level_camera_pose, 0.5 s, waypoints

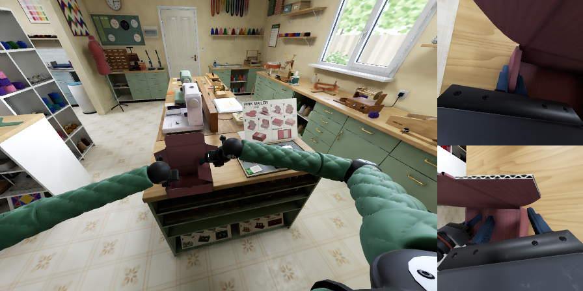R -54 520 554, -53 75 39, 83 38 41, 71. L -253 599 509, -10 83 54, 98 0 18, 9. Base. Head -14 36. Camera 621, 0 59 80, 100 0 0
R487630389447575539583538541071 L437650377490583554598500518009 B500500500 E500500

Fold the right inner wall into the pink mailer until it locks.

R484642387465581547593521531056 L437651377489582556598500519000 E500499
